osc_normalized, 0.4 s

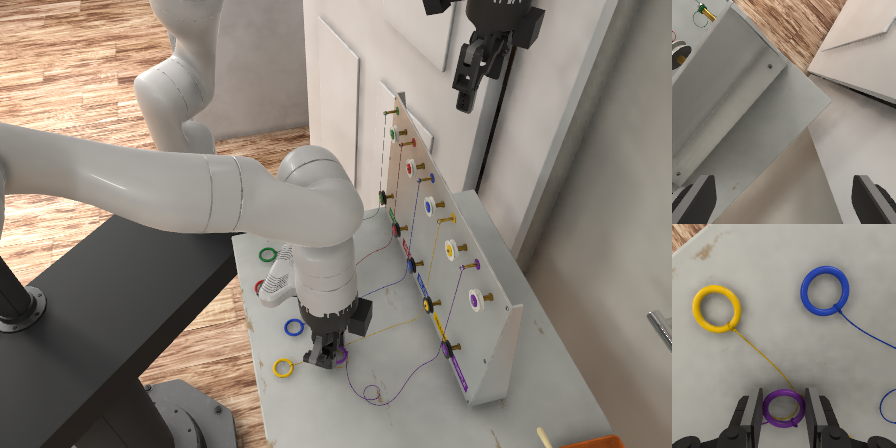R 445 195 32, 3 2 -100, -24 97 1, 29. L 471 521 286, 0 0 -100, 0 100 0, 85. Camera 668 -121 745, -37 54 -76, 83 56 0

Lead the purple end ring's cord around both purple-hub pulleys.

[0.241, -0.036, 0.391, 0.168, -0.173, 0.090, 0.55, 0.000, 0.000, 0.000, 0.000, 0.000, 0.000, -1.00]
